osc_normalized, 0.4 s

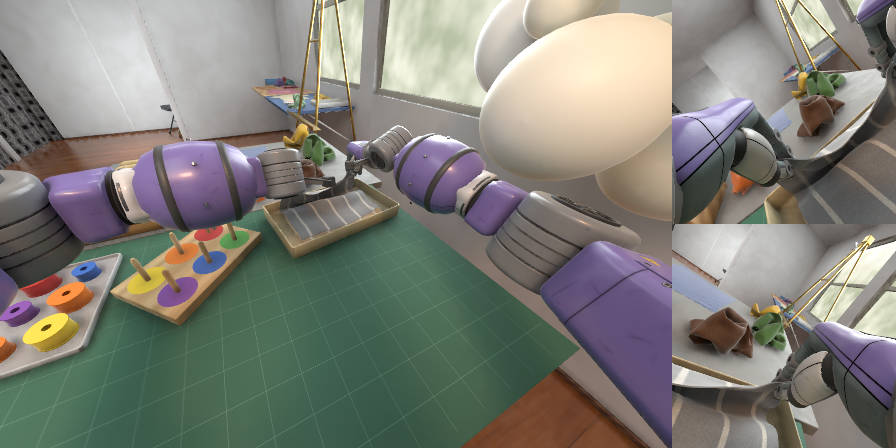R 834 -45 82, 43 13 -89, 86 25 45, 0, tips 15 43 124, 22 51 126, 4 47 125, -12 47 122. L 727 120 83, 43 13 -89, -86 -24 -45, 0, tips 14 -40 124, 22 -48 125, 4 -48 126, -12 -47 122. Base. Head 0 37. Camera 219 0 361, 80 0 -60, 0 -100 0

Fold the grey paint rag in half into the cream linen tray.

[-0.095, -0.063, -0.022, -0.046, 0.128, 0.019, 1.00, 0.000, 0.000, 0.000, 0.000, 0.000, 0.000, 0.000, 0.000, 0.000, 0.000, 0.000, 0.000, -0.089, -0.060, -0.025, -0.038, 0.129, 0.037, 0.99, 0.000, 0.000, 0.000, 0.000, 0.000, 0.000, 0.000, 0.000, 0.000, 0.000, 0.000, 0.000, 0.000, 0.000, 0.000, 0.000, 0.000]
